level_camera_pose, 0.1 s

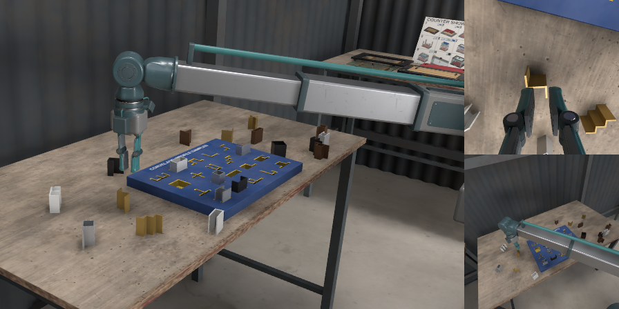R -209 504 1215, 1 100 0, 95 0 -30, 16. Base. Camera 1465, 2 36 93, 100 -6 0
R448626554501600500595500470016 B500500500

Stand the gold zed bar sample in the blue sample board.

R442630553500600500596500471016
